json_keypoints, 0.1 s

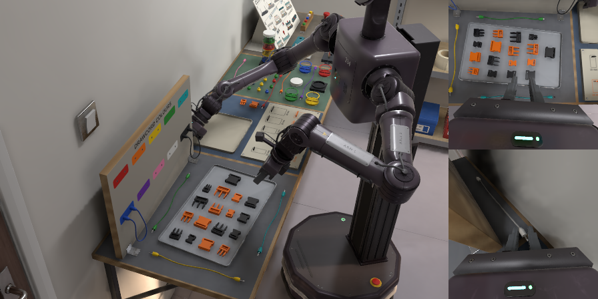R 685 -208 3, 72 33 -61, 41 -91 0, 18. L 463 203 157, 40 -29 -87, -59 -81 0, 24. Base. Camera 816 1412 1276, -15 -77 -63, -98 19 0
{"right": {"points": [598.0, -247.4, 76.1, 677.1, -190.8, 3.3, 692.8, -225.7, 3.2]}, "left": {"points": [415.0, 237.6, 261.1, 449.8, 185.0, 156.6, 476.0, 220.8, 156.7]}, "base": [0.0, 0.0, 0.000]}

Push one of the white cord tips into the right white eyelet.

{"right": {"points": [597.8, -246.3, 74.9, 680.0, -197.7, 1.5, 688.3, -215.9, 1.4]}, "left": {"points": [415.1, 237.4, 261.1, 450.0, 184.9, 156.7, 476.2, 220.6, 156.8]}, "base": [0.0, -0.1, 0.000]}
